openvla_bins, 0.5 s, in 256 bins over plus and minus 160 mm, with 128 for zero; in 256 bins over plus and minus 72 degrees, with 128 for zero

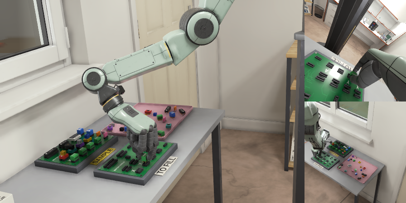R -23 157 1166, 13 95 30, 85 5 -52, 1, tips 20 42 148, 22 71 149, 8 53 76, -13 51 68. Camera 576, -9 -94 -32

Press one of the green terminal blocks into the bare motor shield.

129 136 132 128 128 128 1 128 128 128 128 128 128 128 128 128 128 128 128
